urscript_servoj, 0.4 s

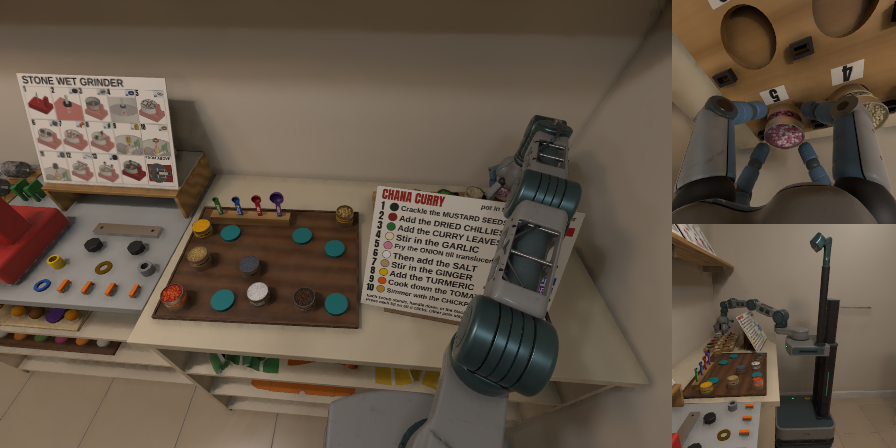R joints 22 1 64 36 -2 65 -51, 775 -292 919, 24 -9 -97, 84 51 16, 67, tips 0 -43 157, 43 0 157, 0 43 157, -43 0 157. Torso joints 595. Base. Head 5 48. Camera 19 170 1566, 67 6 -74, 9 -100 0
servoj([0.3838, 0.0138, 1.1191, 0.6349, -0.0296, 1.1298, -0.8955])
rq_move(149)
set_thumb([0.000, -0.043, 0.157])
set_index([0.043, 0.000, 0.157])
set_middle([0.000, 0.043, 0.157])
set_ring([-0.043, 0.000, 0.157])
set_torso([0.595])
set_base([0.000, 0.000, 0.0000])
set_head([0.0888, 0.8369])

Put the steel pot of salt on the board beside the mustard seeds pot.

servoj([0.3520, -0.0015, 0.9854, 0.7390, -0.0131, 1.1665, -0.8991])
rq_move(147)
set_index([0.044, 0.000, 0.157])
set_middle([0.000, 0.044, 0.157])
set_ring([-0.044, 0.000, 0.158])
set_base([0.000, 0.000, 0.0003])
set_head([0.0867, 0.8362])
